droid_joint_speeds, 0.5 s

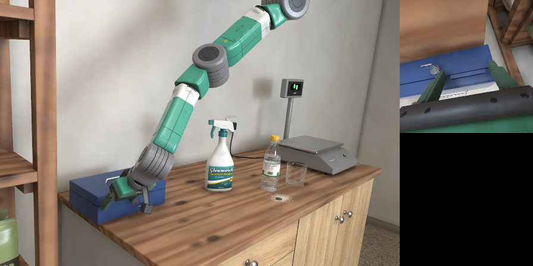R joints 37 54 -119 32 49 -72 -45, 443 -308 61, -22 -66 -72, 95 -31 -1, 84. Torso joints 509. Base. Camera 1191 270 470, -89 -40 -20, -43 90 7

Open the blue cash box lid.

[0.02, 0.00, 0.00, 0.02, -0.01, 0.01, 0.02, 0.47, 0.000, 0.000, 0.000, 0.000]
